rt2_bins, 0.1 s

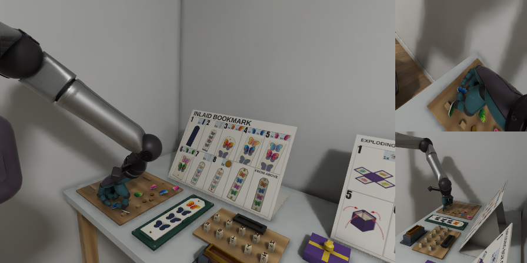R 502 85 8, 0 0 -100, 6 100 0, 9, tips 17 30 106, 17 65 108, 6 43 74, -10 40 66, -21 39 60. Base. Camera -6 -306 423, 93 25 -26, 27 -96 4

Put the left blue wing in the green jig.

0 128 128 128 128 128 128 250 128 130 128 128 126 128 128 128 128 128 128 128 128 128 128 128 128 128
